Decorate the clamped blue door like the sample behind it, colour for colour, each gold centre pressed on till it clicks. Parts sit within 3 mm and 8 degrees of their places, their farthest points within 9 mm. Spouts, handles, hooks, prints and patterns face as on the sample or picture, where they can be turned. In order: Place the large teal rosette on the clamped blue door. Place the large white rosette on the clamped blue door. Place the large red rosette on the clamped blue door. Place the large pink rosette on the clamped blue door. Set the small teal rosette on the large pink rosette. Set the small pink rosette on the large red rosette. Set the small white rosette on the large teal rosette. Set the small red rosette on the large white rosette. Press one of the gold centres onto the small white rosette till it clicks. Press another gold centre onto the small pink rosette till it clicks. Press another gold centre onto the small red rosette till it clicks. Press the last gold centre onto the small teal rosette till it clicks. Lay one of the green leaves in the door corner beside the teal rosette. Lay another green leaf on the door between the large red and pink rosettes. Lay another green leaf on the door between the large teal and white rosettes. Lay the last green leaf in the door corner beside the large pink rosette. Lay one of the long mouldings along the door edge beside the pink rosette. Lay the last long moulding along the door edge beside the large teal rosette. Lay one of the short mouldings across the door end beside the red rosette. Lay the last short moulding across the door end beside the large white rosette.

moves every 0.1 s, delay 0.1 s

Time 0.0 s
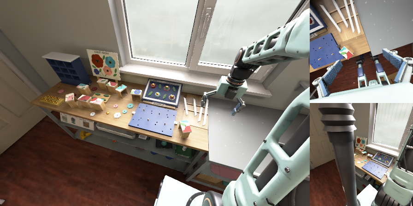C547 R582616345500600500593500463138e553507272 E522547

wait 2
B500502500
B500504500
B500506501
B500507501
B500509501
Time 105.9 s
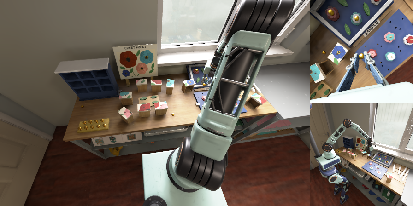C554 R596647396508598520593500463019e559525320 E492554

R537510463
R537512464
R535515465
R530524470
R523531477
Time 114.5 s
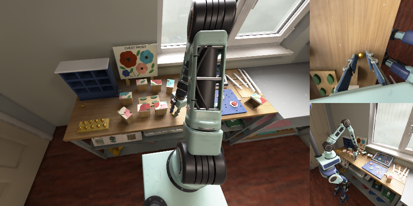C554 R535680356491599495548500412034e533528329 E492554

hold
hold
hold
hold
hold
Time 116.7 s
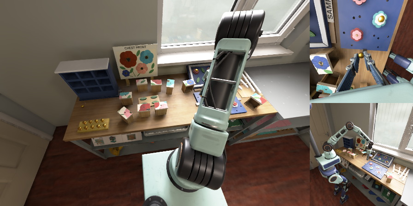C554 R592658386490599494548499412019e557537332 E492554

R535517518
R520522511
R506520504
R499512500
R499505500
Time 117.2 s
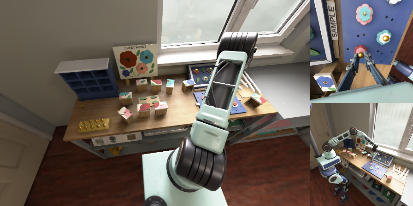C554 R602666391491599495548500412019e564548337 E492554

hold
hold
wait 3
R500502500
R499504500
R499506500
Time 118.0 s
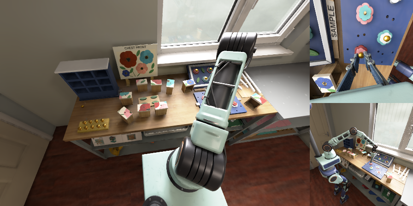C554 R602667391491599495548500412019e564549337 E492554

R500507500
R500507500
R500507500
R500506500
R500507499
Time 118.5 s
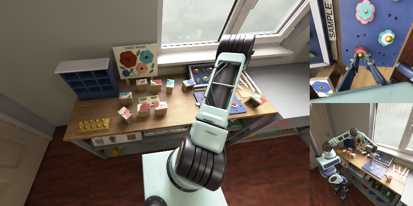C554 R602671391491599495548500412019e564551338 E492554

R499509499
R499512498
R498515498
R498516498
R498515498
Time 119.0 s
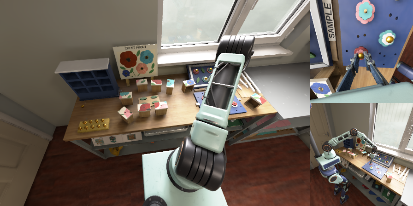C554 R602672391491600496548500412019e564551339 E492554

R498514498
R499509499
R499503499
R499502499
hold
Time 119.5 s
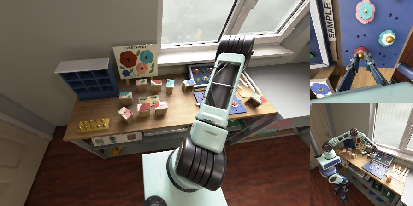C554 R602672391491599495548500412019e564551338 E492554

hold
R499500500
R500498500
R500497500
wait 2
R500500500
hold
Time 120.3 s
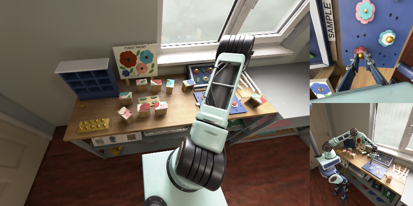C554 R602672391491599495548500412019e564551338 E492554

hold
hold
R500500500500500500510
R500500500500500500508
hold
hold
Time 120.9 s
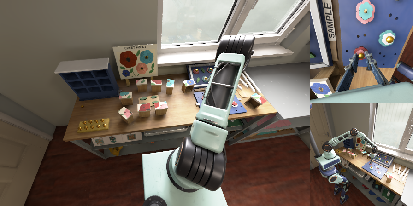C554 R602672391491599495548500412027e564551338 E492554

R500495499
R499484500
R496471503500499500500
R489461508500497500500
R481459514501494499503
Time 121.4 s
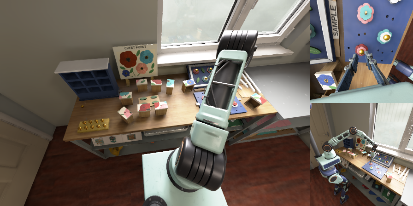C554 R600660392491599495550500413027e561544335 E492554

R472464522501490497500
R463473527501488497500
R459483530502487497500
R458489531503486497500
R457494533503485497500
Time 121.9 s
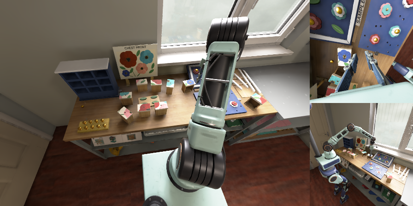C554 R580646407498600498568500427030e548539336 E492554

R456498533503486497503
R456501533504486497500
R457504533504486498504
R458511532504485498500
R460518531504486498500
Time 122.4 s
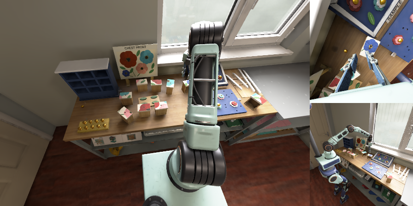C554 R556648425503600504585500448034e537546342 E492554

R463526527504488498500
R470535523503490499500
R479544516502493500500
R488544510502496500500
R495534504
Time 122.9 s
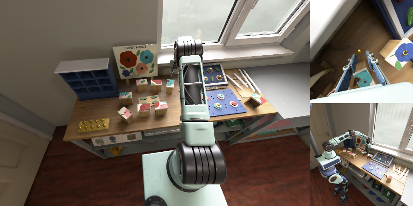C554 R542668435504600508593499463034e531563349 E492554

R499521501
R501511500
R501504500
hold
hold
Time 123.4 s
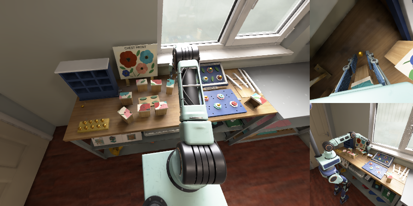C554 R541674436504600509593500463034e531566350 E492554

R500500500
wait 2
R499506501
R498512502
R498514502
R499511501
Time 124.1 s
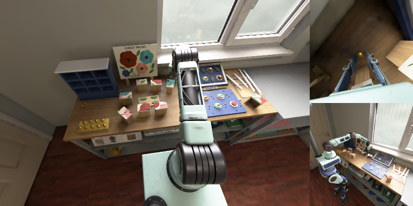C554 R541678436504600509593500463034e531570351 E492554

R500506500
R500503500
hold
R500500500500500500476
hold
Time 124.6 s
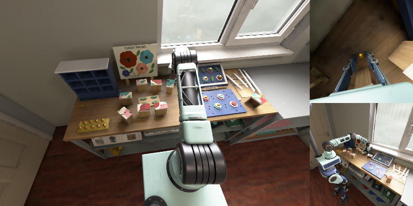C554 R541680436504600509593500463033e531571351 E492554

hold
hold
hold
hold
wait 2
R500490500
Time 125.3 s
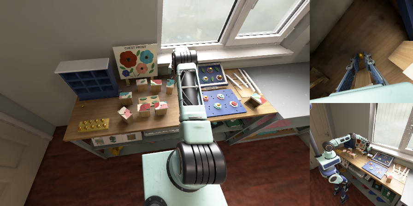C554 R541680436504600509593500463019e531571351 E492554

R501478500
R504464497
R509457494
R517455490
R525458487
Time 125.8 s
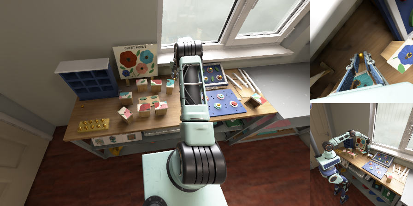C554 R545661434504599510593500463019e532556347 E492554

R532465483
R537471480
R541479478
R543485477
R544490477
